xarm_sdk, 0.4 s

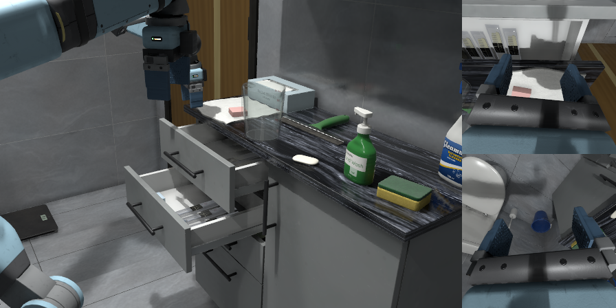R 584 80 1116, 0 0 -100, 0 100 0, 94. L 438 663 907, 4 2 -100, -57 82 0, 76. Camera 866 -672 1331, -20 89 -40, 97 22 1
right.set_servo_cartesian([584.5, 80.2, 1116.1, -180.0, 0.0, 179.9])
right.set_gripper_position(850)
left.set_servo_cartesian([438.5, 663.1, 906.6, -179.9, 2.4, -145.0])
left.set_gripper_position(686)

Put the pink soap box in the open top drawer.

right.set_servo_cartesian([584.6, 80.0, 1116.1, -180.0, 0.0, 179.9])
left.set_servo_cartesian([524.1, 701.2, 925.0, -180.1, 0.8, -150.3])
